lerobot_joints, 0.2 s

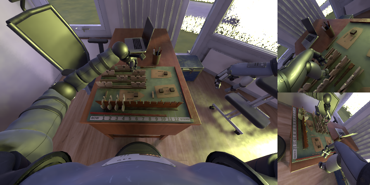R joints 77 101 -63 121 117 -68 -29, 383 -368 251, 0 0 -100, 65 76 0, 20, tips 15 29 125, 24 64 125, 6 64 125, -10 40 66, -21 39 60. L joints 65 21 -60 91 41 -80 40, 632 38 137, 0 -1 -100, -96 29 -1, 16, tips 15 -31 124, 24 -63 125, 6 -62 125, -10 -40 66, -21 -39 60. Torso joints 606. Base. Head 0 54. Camera 133 0 568, 58 0 -82, 0 -100 0
{"right_j1.pos": 77.2, "right_j2.pos": 101.0, "right_j3.pos": -63.2, "right_j4.pos": 121.3, "right_j5.pos": 117.1, "right_j6.pos": -67.6, "right_j7.pos": -29.2, "right_grip.pos": 21, "right_thumb_x.pos": 14.9, "right_thumb_y.pos": 29.1, "right_thumb_z.pos": 124.5, "right_index_x.pos": 23.8, "right_index_y.pos": 64.3, "right_index_z.pos": 125.4, "right_middle_x.pos": 6.1, "right_middle_y.pos": 64.0, "right_middle_z.pos": 125.5, "right_ring_x.pos": -10.0, "right_ring_y.pos": 39.9, "right_ring_z.pos": 66.0, "right_little_x.pos": -21.1, "right_little_y.pos": 39.1, "right_little_z.pos": 59.7, "left_j1.pos": 64.7, "left_j2.pos": 21.3, "left_j3.pos": -59.8, "left_j4.pos": 90.6, "left_j5.pos": 41.1, "left_j6.pos": -79.5, "left_j7.pos": 40.0, "left_grip.pos": 17, "left_thumb_x.pos": 14.7, "left_thumb_y.pos": -31.1, "left_thumb_z.pos": 124.1, "left_index_x.pos": 23.9, "left_index_y.pos": -62.7, "left_index_z.pos": 125.0, "left_middle_x.pos": 5.9, "left_middle_y.pos": -62.4, "left_middle_z.pos": 125.3, "left_ring_x.pos": -9.9, "left_ring_y.pos": -40.0, "left_ring_z.pos": 65.6, "left_little_x.pos": -21.2, "left_little_y.pos": -39.0, "left_little_z.pos": 59.7, "t1.pos": 605.9, "forward.pos": 0.0, "left.pos": 0.0, "turn_left.pos": 0.0, "pan.pos": 0.0, "tilt.pos": 54.4}

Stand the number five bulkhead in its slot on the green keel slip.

{"right_j1.pos": 77.3, "right_j2.pos": 101.1, "right_j3.pos": -63.2, "right_j4.pos": 121.3, "right_j5.pos": 117.1, "right_j6.pos": -67.6, "right_j7.pos": -29.2, "right_grip.pos": 21, "right_thumb_x.pos": 15.0, "right_thumb_y.pos": 29.1, "right_thumb_z.pos": 124.5, "right_index_x.pos": 23.5, "right_index_y.pos": 64.6, "right_index_z.pos": 125.1, "right_middle_x.pos": 6.0, "right_middle_y.pos": 64.2, "right_middle_z.pos": 125.6, "right_ring_x.pos": -10.0, "right_ring_y.pos": 39.9, "right_ring_z.pos": 65.9, "right_little_x.pos": -20.7, "right_little_y.pos": 39.1, "right_little_z.pos": 59.8, "left_j1.pos": 66.5, "left_j2.pos": 14.6, "left_j3.pos": -60.9, "left_j4.pos": 80.2, "left_j5.pos": 34.1, "left_j6.pos": -81.5, "left_j7.pos": 48.5, "left_grip.pos": 17, "left_thumb_x.pos": 14.6, "left_thumb_y.pos": -30.9, "left_thumb_z.pos": 124.1, "left_index_x.pos": 23.9, "left_index_y.pos": -62.7, "left_index_z.pos": 125.0, "left_middle_x.pos": 5.9, "left_middle_y.pos": -62.5, "left_middle_z.pos": 125.3, "left_ring_x.pos": -9.9, "left_ring_y.pos": -40.0, "left_ring_z.pos": 65.8, "left_little_x.pos": -21.0, "left_little_y.pos": -39.0, "left_little_z.pos": 59.7, "t1.pos": 605.8, "forward.pos": 0.0, "left.pos": 0.0, "turn_left.pos": 0.0, "pan.pos": 0.1, "tilt.pos": 54.4}
